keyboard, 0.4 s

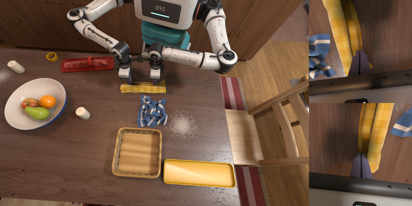R -141 741 488, 0 100 0, -6 0 -100, 2. L 16 741 486, 0 100 1, 6 -1 100, 2. Base. Camera 754, 2 90 43, 100 -2 0

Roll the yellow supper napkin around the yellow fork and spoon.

R> r5 s1 L> r5 s1
